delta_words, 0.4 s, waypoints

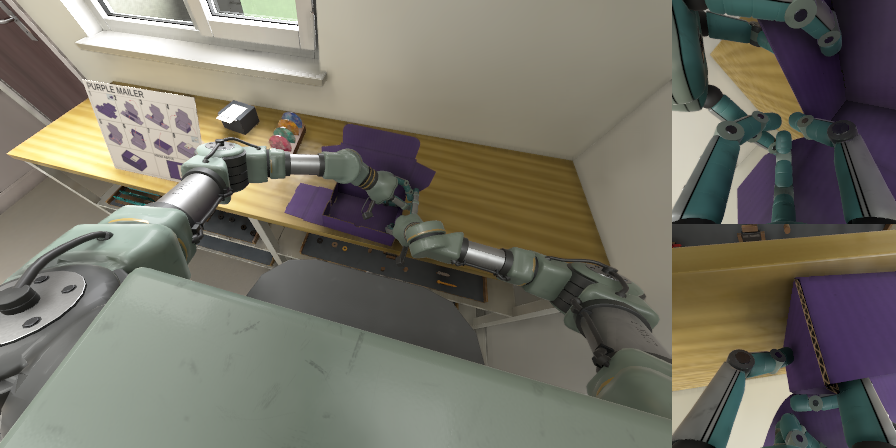R 207 619 361, 5 79 61, -68 -43 60, 79, tips 0 4 140, 19 15 151, -100 55 125. L 215 552 404, 81 59 -5, -58 80 14, 12, tips 0 15 147, 11 -5 146, -12 -7 147. Base. Head 15 59. Camera 659, 0 86 51, 100 0 0

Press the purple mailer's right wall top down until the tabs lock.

R left 2 tipright 1 close 16t500511492i487488494m507503504 L right 1 down 5 ccw 1 open 2t500500500i502497501m500500500 B500500500 E499500
